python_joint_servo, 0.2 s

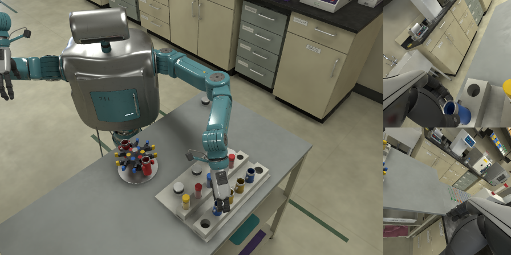R joints 144 77 -60 131 115 -115 60, 299 -314 322, 0 0 -100, 100 -1 0, 96, tips 15 -12 123, 21 106 124, 4 106 125. L joints 111 41 -100 60 79 -57 33, 719 362 92, -1 0 -100, -99 -16 0, 24, tips 15 -28 124, 21 -66 125, 4 -67 124. Torso joints 208. Base. Camera 1280 200 1016, -71 9 -70, 12 99 1
right.servo_j([2.522, 1.349, -1.040, 2.294, 2.015, -2.010, 1.054])
right.gripper.move(0.096)
right.move_thumb(0.015, -0.012, 0.123)
right.move_index(0.021, 0.106, 0.124)
right.move_middle(0.004, 0.106, 0.125)
left.servo_j([1.940, 0.722, -1.747, 1.046, 1.371, -1.003, 0.576])
left.gripper.move(0.024)
left.move_thumb(0.015, -0.028, 0.124)
left.move_index(0.021, -0.066, 0.125)
left.move_middle(0.004, -0.067, 0.124)
torso.move(0.208)
base.move(0.000, 0.000, 0.000)

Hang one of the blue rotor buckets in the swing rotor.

right.servo_j([2.522, 1.350, -1.039, 2.294, 2.016, -2.010, 1.054])
left.servo_j([1.966, 0.719, -1.722, 1.029, 1.398, -1.036, 0.516])
left.gripper.move(0.009)
left.move_thumb(0.018, -0.051, 0.116)
left.move_index(0.021, -0.049, 0.120)
left.move_middle(0.004, -0.060, 0.122)
